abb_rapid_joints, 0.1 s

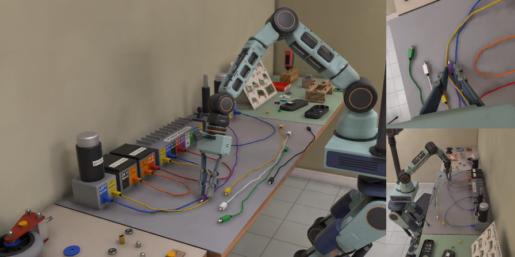R joints -13 44 38 104 -21 25 -31, 399 434 33, 1 38 -93, 100 -2 0, 17. Torso joints 307. Base. Camera -190 1489 661, 48 -81 -33, -86 -50 -3
MoveAbsJ [-13.5,44.3,37.8,103.8,-21.5,24.6,-31.1], vmax, fine, tool0;
g_MoveTo 17.5;
Set_torso [307.2];
Set_base [0.0,0.0,0.0];

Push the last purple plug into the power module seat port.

MoveAbsJ [-13.9,44.7,37.3,103.9,-21.7,23.9,-30.9], vmax, fine, tool0;
